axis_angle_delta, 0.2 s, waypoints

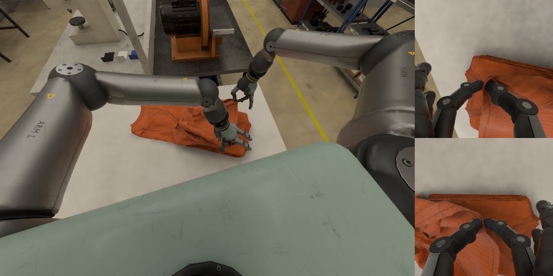R 564 -325 160, 12 20 -97, -47 -85 -23, 0, tips 0 -11 146, 23 80 144, 0 6 148, -23 80 144. L 333 -202 158, -18 -33 -92, 45 81 -38, 0, tips 0 10 146, 23 -80 144, 0 -7 148, -23 -80 144. Base. Camera 116 -21 737, 42 -13 -90, -29 -96 0

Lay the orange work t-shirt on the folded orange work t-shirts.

right position: -0.6 -1.1 -2.3; rotation: -0.89 0.32 -0.32 1.5; thumb: 0.0 1.0 -0.4; index: 0.0 0.0 0.0; middle: 0.0 -1.3 -0.6; ring: 0.0 0.0 0.0
left position: -0.5 -1.1 -2.3; rotation: -0.95 0.32 0.00 2.0; gripper: 0.0; thumb: 0.0 -0.8 -0.3; index: 0.0 0.0 0.1; middle: 0.0 1.3 -0.6; ring: 0.0 0.0 0.0
base: 0.0 0.0 0.0
